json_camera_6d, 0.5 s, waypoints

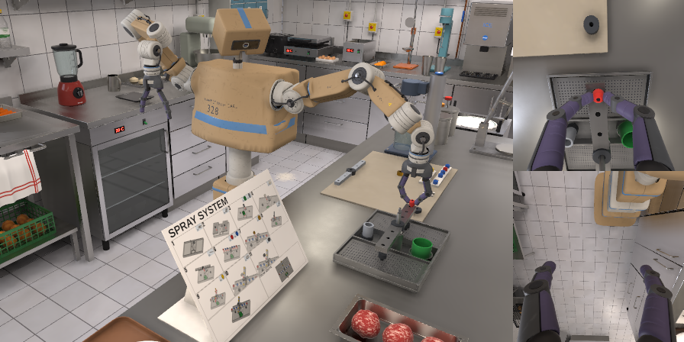R -390 -226 1721, -1 92 40, 83 23 -51, 126, tips 0 -74 146, 0 74 147. L 506 94 1444, 5 88 48, 82 24 -52, 12, tips 0 14 145, 0 -14 146. Base. Camera 774, 1 -92 -40
{"right": {"position": [-0.390, -0.226, 1.721], "rotation": [0.564, -0.326, 0.758, 0.825, 0.234, -0.513], "gripper": 0.126, "thumb": [0.000, -0.074, 0.146], "index": [0.000, 0.074, 0.147]}, "left": {"position": [0.506, 0.094, 1.444], "rotation": [0.567, -0.419, 0.709, 0.822, 0.237, -0.517], "gripper": 0.012, "thumb": [0.000, 0.014, 0.145], "index": [0.000, -0.014, 0.146]}, "base": [0.000, 0.000, 0.000]}

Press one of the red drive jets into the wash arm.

{"right": {"position": [-0.390, -0.226, 1.721], "rotation": [0.564, -0.326, 0.758, 0.825, 0.234, -0.513], "gripper": 0.126, "thumb": [0.000, -0.074, 0.146], "index": [0.000, 0.074, 0.147]}, "left": {"position": [0.505, 0.103, 1.447], "rotation": [0.567, -0.418, 0.710, 0.822, 0.237, -0.517], "gripper": 0.000, "thumb": [0.000, -0.011, 0.131], "index": [0.000, 0.024, 0.122]}, "base": [0.000, 0.000, 0.000]}
